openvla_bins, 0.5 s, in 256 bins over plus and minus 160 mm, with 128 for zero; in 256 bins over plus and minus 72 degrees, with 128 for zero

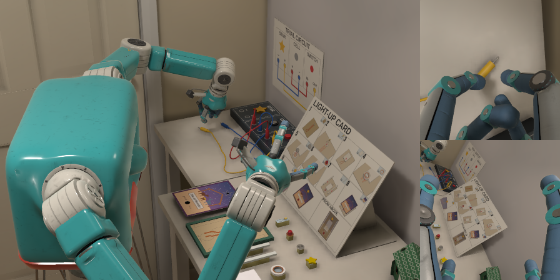R 136 36 1400, 30 -38 88, 94 24 -22, 126, tips 0 -73 123, 72 0 123, 0 72 123, -72 0 123. L -6 -75 2356, -24 65 72, -78 -57 26, 0, tips 0 25 123, 16 0 123, 0 17 79, -17 0 124. Base. Camera 1159, -2 -87 -50

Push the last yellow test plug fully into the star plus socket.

128 128 128 128 128 128 255 128 128 128 128 128 128 128 128 128 128 128 128 120 144 138 131 130 150 0 128 128 128 128 128 128 128 128 128 128 128 128 128 128 128
